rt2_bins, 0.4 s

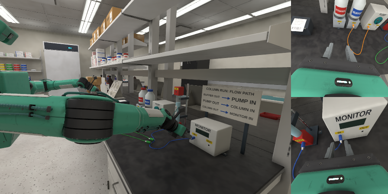R 877 -329 972, 82 1 -57, 0 -100 -1, 33. L 607 397 1093, 84 -12 -53, -15 -99 0, 43. Base. Camera 358 -808 1293, 47 86 -18, 88 -48 2

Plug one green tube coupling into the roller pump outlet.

0 94 162 137 127 129 79 159 128 128 128 128 128 128 156 128 128 128
